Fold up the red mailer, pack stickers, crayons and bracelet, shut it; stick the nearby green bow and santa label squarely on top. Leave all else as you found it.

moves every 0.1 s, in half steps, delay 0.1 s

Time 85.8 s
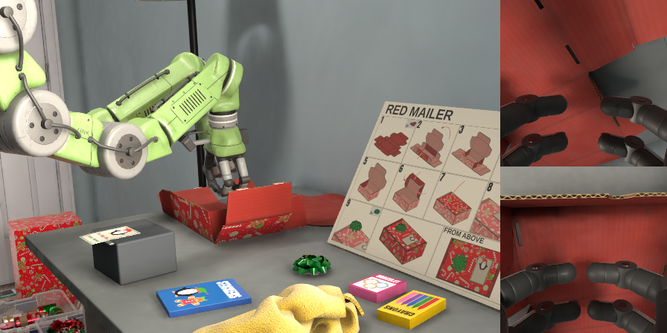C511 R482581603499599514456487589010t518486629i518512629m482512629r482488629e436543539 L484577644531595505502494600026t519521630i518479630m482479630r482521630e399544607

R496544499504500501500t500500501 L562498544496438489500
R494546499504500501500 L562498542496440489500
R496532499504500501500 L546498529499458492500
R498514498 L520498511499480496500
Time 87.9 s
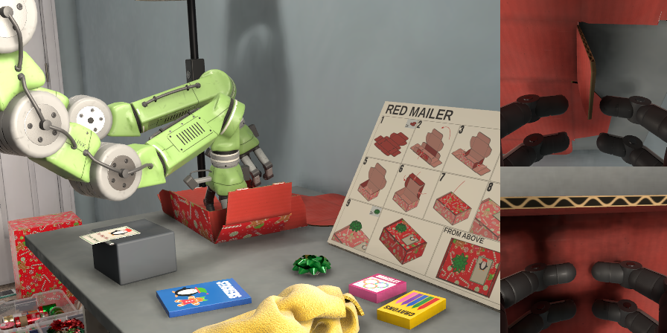C511 R481599603497598518455483588012t518487629i518515630m482515630r482485630e433551534 L499586655533593517456500590025t519520630i518480630m482480630r482520630e408537611

R491520497t500497503 Lt500497500i500505500m500505500r500495500
Rt500496504 L500500500t500497500i500505500m500505500r500495500
Rr500500501 Lt500497500i500505500m500505500r500495500
Rt500495505 Lt500497500i500505500m500505500r500495500
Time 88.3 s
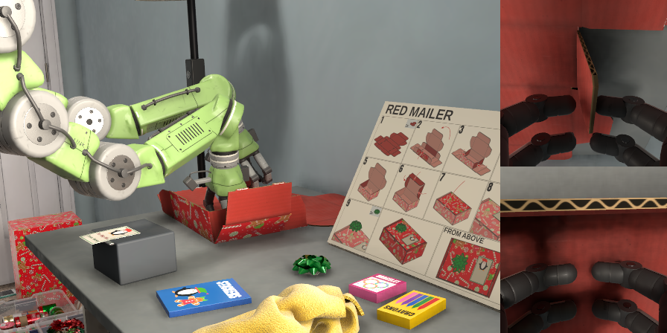C511 R481599603498598517455484588011t518488628i518515630m482515630r482486630e433551534 L498588655533593517456500590012t519515630i518486630m482487630r482513630e408538611

Rt500495506r500499502 Lt500496500i500505500m500505500r500495500
Lt500496500i500505500m500505500r500495500
Rt500494507 Lt500496500i500505500m500505500r500495500
Lt500496500
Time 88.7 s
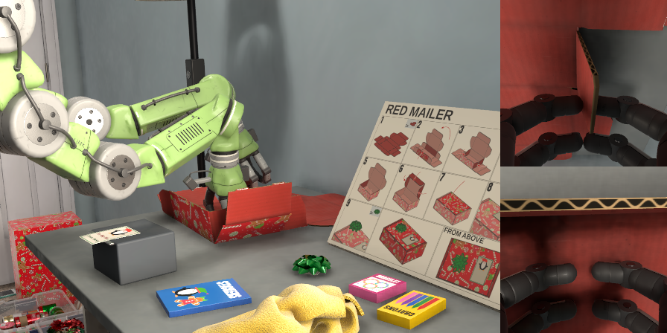C511 R481599603498598517455484588011t518487628i518515630m482515630r482486630e433551534 L498588655533593517456500590002t519511631i518492630m482493631r482507631e408538611

Rt500493507r500499502 Lt500498498i500504497m500504497r500496497
Rt500493507 Lt500493495i500511492m500511492r500489492
Rt500492507 Lt500489491i500518486m500518486r500482486
Lt500488491i500519486m500518486r500482486
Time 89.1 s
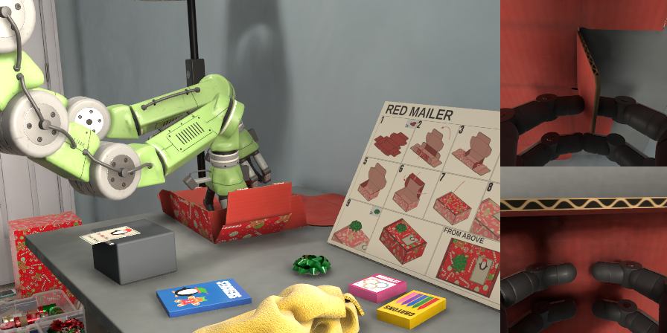C511 R481599603498598517455483588012t518487629i518515630m482515630r482486631e433551535 L498588655534593517456500590000t519509630i518493630m482494630r482506630e408538611

Rt500492507 Lt500488492i500520486m500520486r500480486
Rt500491508 L494494499502500498500
L487492496503500495500
Rt500490508r500499501 L483490493505500493500i500521485
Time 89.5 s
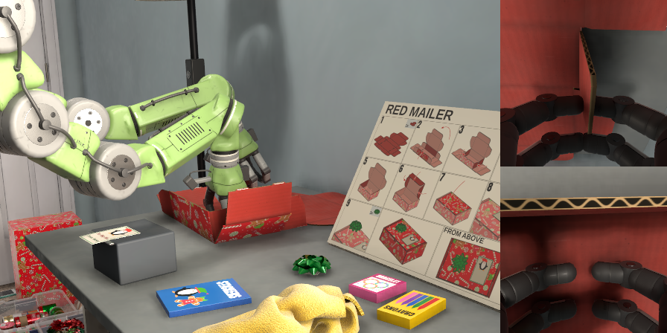C511 R481599603497598518455483588012t518487629i518515630m482515630r482486631e433551535 L498588654535592517456500590000t519508630i518493630m482494630r482506630e408538610

Rt500490509 L482488491505500493500
R495522495 L480486489505500493500
Rt500489509 L477486486505500491500
Rr500498501 L473486482504502489500
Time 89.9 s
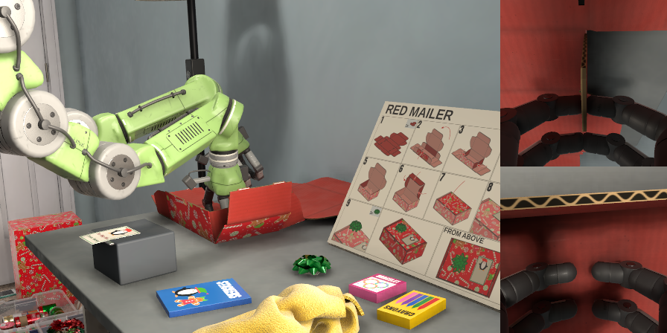C511 R481599603497598517455483588012t519487629i518515630m482515630r482486631e433551535 L494586652540589520455500589000t519508630i518494631m482494630r482506630e402543607

Rt500488509 L470488479506502489500
L470492479506500489500
Rt499487509 L470498477504500489500
Rr500498500 L467504475504500489500
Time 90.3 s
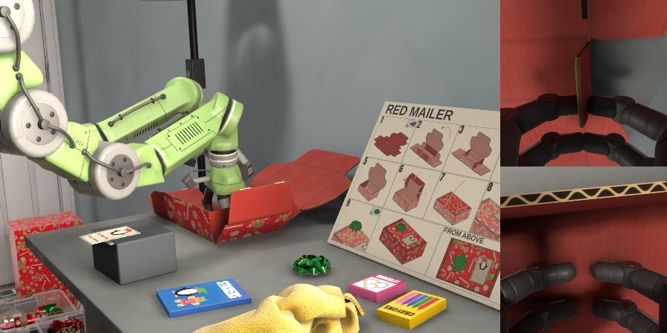C511 R480599603497598517456483588012t519487630i518515630m482515630r482486631e433551535 L488583650548584524455499589000t519508630i518494631m482494630r482506630e393550603

L467512475505502491500
Rt499486509 L469518475505502491500
Rt499486510 L472524479505500491500
Rt499485510r500501500 L474530480505500491500
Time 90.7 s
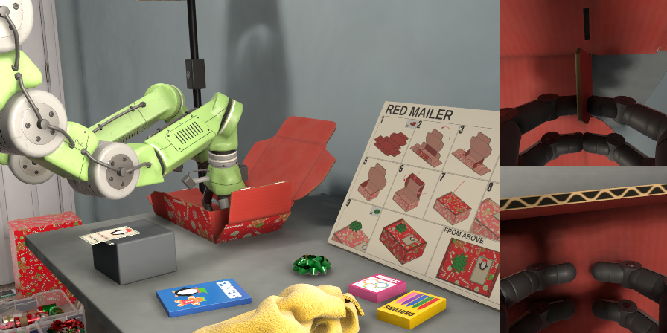C511 R480599603497598517456483588012t518487630i518515630m482515630r482484631e433551535 L483582646555579528455499590000t519509630i518494631m482494630r482506630e383555598

L477534482503502491500
L481536483503502493500
Rt500485510 L485536486501500496500
L494532491502500498500
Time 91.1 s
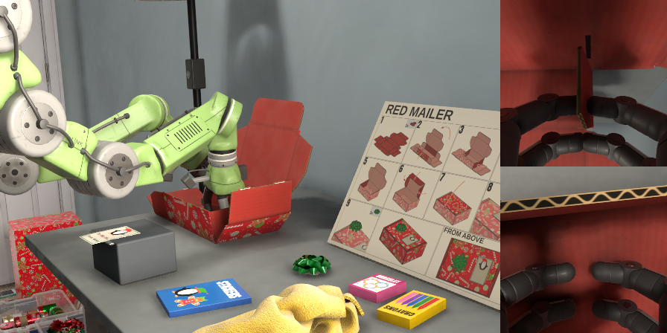C511 R480599603497598517456483588013t518486630i518515630m482515630r482485631e434551535 L478584643560574531455499589000t519509629i518494630m482494630r482506630e374559594

R501520496 L499528496500502500500
R505498495t500485509
R508470497t500481508i500504500m500504500r500497500
R510438498t500477505i500509501m500509501r500491500
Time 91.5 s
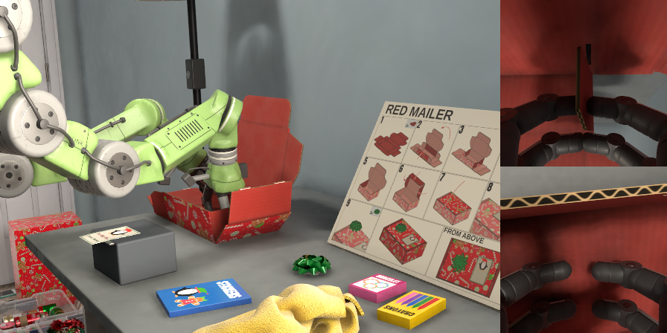C511 R480597603497599517456484588020t518479636i518515630m482515630r482485631e434550535 L477585642561573531455500589000t519509628i518494630m482494630r482506630e372560592

R508412501500500498500t500486497i500513500m500512500r500487499 L504524497i500519487
R504400499498500498500t500502494i500510500r500490500
R502396500t500509494
R507398493496500501500t500509495i500502500
